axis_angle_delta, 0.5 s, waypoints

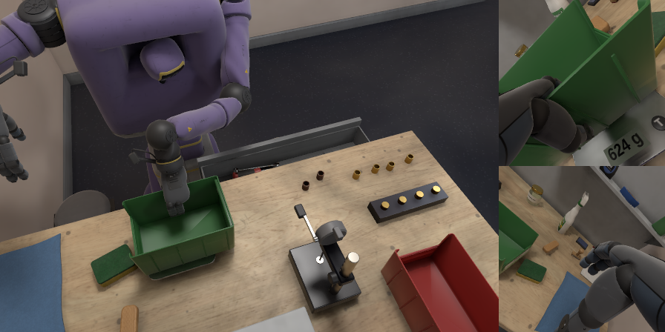R 480 -306 323, 0 -1 -100, 100 0 0, 83, tips 17 -11 104, 26 92 107, 7 92 107. L 532 -50 67, -10 0 -100, -99 -1 10, 0, tips 16 -31 105, 26 -44 105, 7 -44 105. Camera 1024 0 848, -57 18 -80, 31 95 -1

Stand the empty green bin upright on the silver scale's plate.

right position: 0.0 0.0 0.0
left position: 0.0 0.1 -0.2; rotation: 0.74 0.67 0.02 0.2; gripper: 1.3; thumb: 0.0 0.8 0.0; index: 0.0 -1.1 0.0; middle: 0.0 -1.1 0.0
